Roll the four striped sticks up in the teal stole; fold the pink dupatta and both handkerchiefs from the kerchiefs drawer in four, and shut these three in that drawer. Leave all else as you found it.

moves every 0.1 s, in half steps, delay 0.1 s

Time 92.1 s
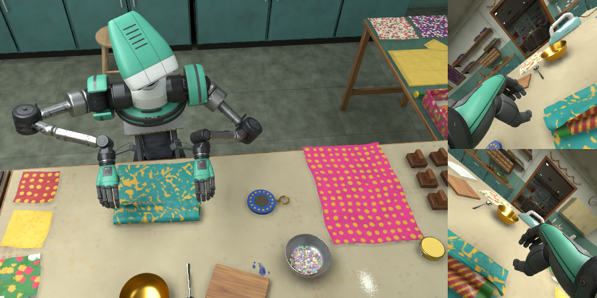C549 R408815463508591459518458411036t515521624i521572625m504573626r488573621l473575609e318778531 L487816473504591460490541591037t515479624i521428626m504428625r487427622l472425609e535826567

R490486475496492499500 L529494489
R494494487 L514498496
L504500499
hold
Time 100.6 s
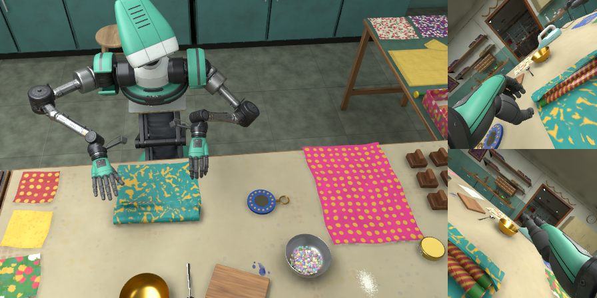C549 R405813471521582446530442424029t556604574i527643597m504653602r482645598l460623585e319784566 L479815499500591459499541591038t529473625i521417626m504422627r487425622l472425609e533824593

Lt507439456i504461476m501442474r496444477l490463483
Rt499500500 Lt488455466i502481484r497461477l493470482
Lt487478483i501491491m500485488l497485489
Lm500495495r499493493l498492493
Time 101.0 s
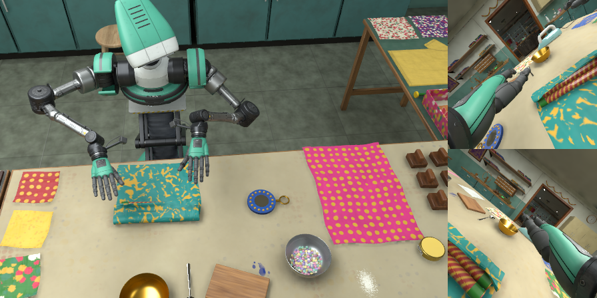C549 R405813471521582446530442424029t555604574i527643597m504653602r482645598l460622585e319784566 L479815499500591459499541591031t564403578i526361601m504352607r483362604l462386594e533824593

R500500500502500500500 Lt496499500l499495495
R503504506504502501500 L498504498500498500500r500499499l499497496
R506510515505504503500 L493512497502496500500m500501500
R512522524509508503500 L487522494504494501500m500501500
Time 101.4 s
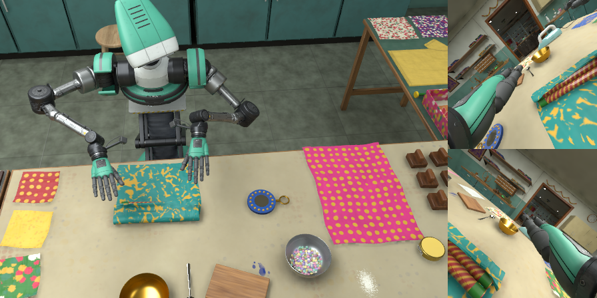C549 R405813471520582447529443423030t555604574i527643597m504653602r482645598l460622585e319784566 L479816499500591459499541591028t555396574i527356597m504350606r482355597l460378586e532825592

R515530532513512504500 L482530491506494501500m500496495
R520538537517512505500e516492487 L480536489508492499500
R520542539517512505500 L480540491508492501500
R516544540517514505500 L479540493508494501500
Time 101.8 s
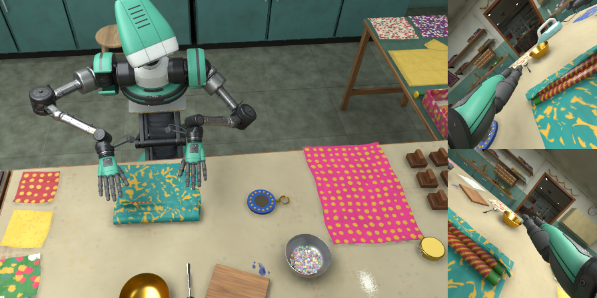C549 R408820478514587454525451416030t555604574i527643597m504653602r483645598l460622585e321783564 L476822497502593463494537593028t555396574i527356597m504350607r482355598l460377585e529827589

R516548538519514505500 L481542495508494501500m500501500
R514546534519512505500 L481540495508496501500m500497496
R511548533517510505500 L481542495510498500500
R511550531517510505500e520502485 L481540497510500500500
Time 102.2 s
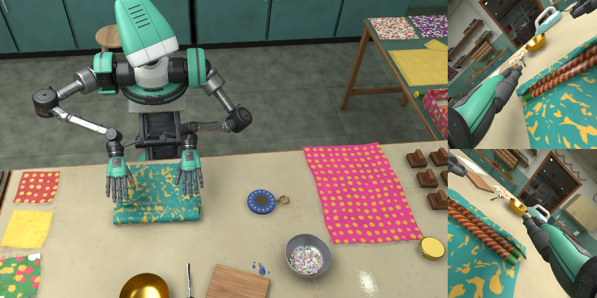C549 R411830486507593465517464408030t555604574i527643597m504653602r483645598l460622585e325784561 L471831496503595470490531595027t555396574i527356597m504352608r482355598l460377585e524830587

R508548527517510503500e518500487 L482538499508500501500
R505538521512508502500 L486532502508500501500
R502526514509504503500 L490520502
R501516508506502501500 L494512503502500502500
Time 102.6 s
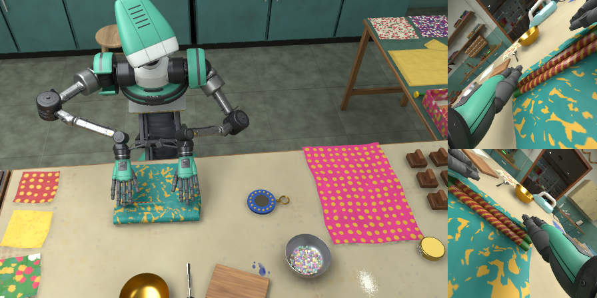C549 R413840492503597475512475404030t555604574i527643597m504653602r483645598l460622585e329785558 L468839496503597476489524597028t555396574i527356597m504350606r482355598l460377585e521832586

hold
hold
hold
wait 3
R498498500
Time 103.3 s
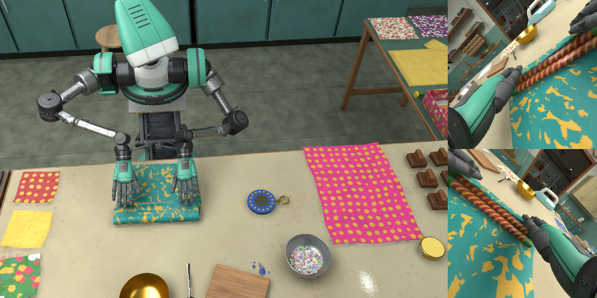C549 R413843493503597478511478403030t555604574i527643597m504653602r483645598l460622585e330786558 L467841496502597477489523597028t555396574i527356597m504350606r482355598l460377585e520833586

hold
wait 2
R502502500 L500502500
R502504500 L500504500
R500508500 L500508500
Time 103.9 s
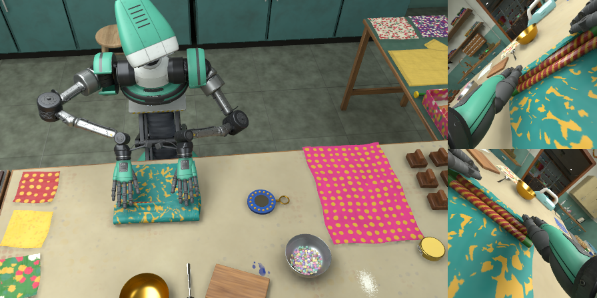C549 R413843493503597478511478403030t555604574i527643597m504653602r483645598l460622585e330786558 L467841496502597477489523597028t555396574i527356597m504350606r482355598l460377585e521833586

R500510500 L500510500
R500512500 L500512500m500501500
R500512500 L500512500m500497496
R500512500 L500512500
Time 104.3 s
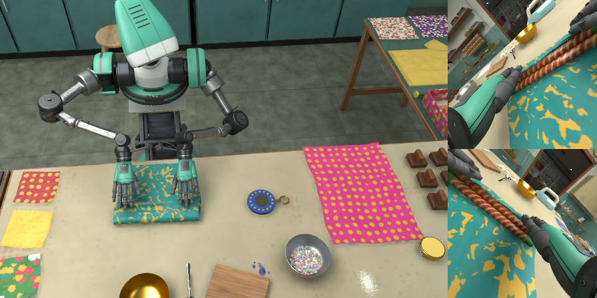C549 R413845493503597478511478403030t555604574i527643597m504653602r483645598l460622585e330787557 L467843496502597477489523597028t555396574i527356597m504351607r482355598l460377585e521833587

R498512500 L500512502
R498512500 L501512504m500496495
R498512502 L501514504m500496495
R500512502 L499512504m500500498
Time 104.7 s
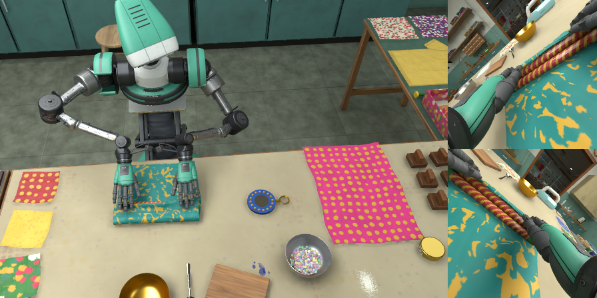C549 R413848493503597478511478403030t555604574i527643597m504653602r483645598l460622585e330788557 L467846496502597477489523597028t555396574i527356597m504349606r482355598l460377585e521834588

R500512502 L499510504m500499497
R500508502 L499508504m500499497
R501504504 L499504504m500496494
hold
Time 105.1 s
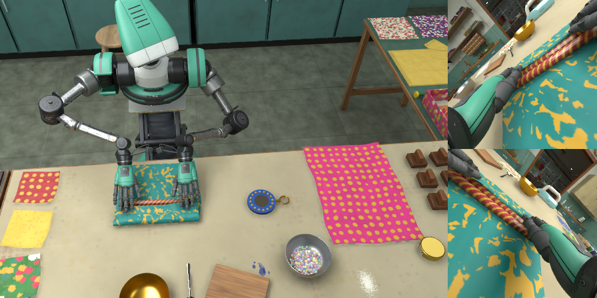C549 R413850493503597478511478403030t555604574i527643597m504653602r483645598l460622585e330790557 L467849497502597477489523597028t555396574i527356597m504350606r482355598l460377585e521835589

L500500500m500500498
Lm500500499
Lm500500499
R500500500 L500500502m500496494
R498502500 L501502504m500495493
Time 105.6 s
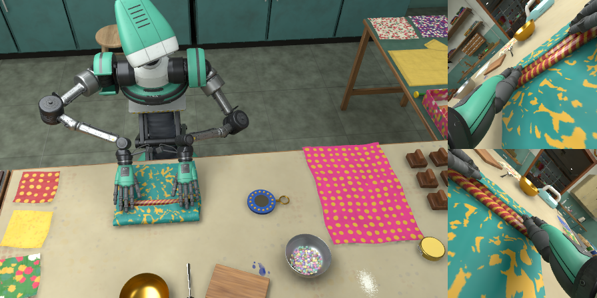C549 R413850494503597478511478403030t555604574i527643597m504653602r483645598l460622585e330790557 L467849497502597477489523597028t555396574i527356597m504350606r482355598l460377585e521835589

R499504504 L499502506m500499497
R500502510 L500500510m500500498
R498500514 L498500514m500500499
R499500516 L499500516m500501500e509496505
